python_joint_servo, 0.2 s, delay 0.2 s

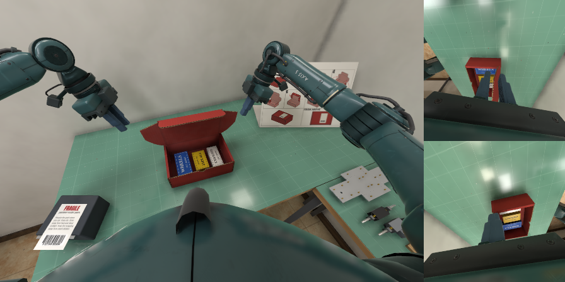R joints 72 29 -60 66 -94 96 -70, 568 -168 182, -8 33 -94, -98 -22 1, 0. L joints 85 56 -79 96 101 -87 129, 480 239 227, 0 -29 -96, 100 -2 0, 18. Torso joints 425. Base. Head -5 49. Camera 107 -6 550, 66 -5 -75, -8 -100 0
right.servo_j([1.258, 0.513, -1.044, 1.144, -1.642, 1.671, -1.220])
right.gripper.move(0.000)
left.servo_j([1.490, 0.976, -1.381, 1.679, 1.766, -1.511, 2.257])
left.gripper.move(0.018)
torso.move(0.425)
base.move(0.000, 0.000, 0.000)
head.move(-0.081, 0.850)

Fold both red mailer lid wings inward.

right.servo_j([1.259, 0.514, -1.044, 1.143, -1.641, 1.673, -1.220])
right.gripper.move(0.003)
left.servo_j([1.407, 1.016, -1.417, 1.737, 1.705, -1.324, 2.465])
left.gripper.move(0.008)
torso.move(0.424)
head.move(-0.080, 0.850)
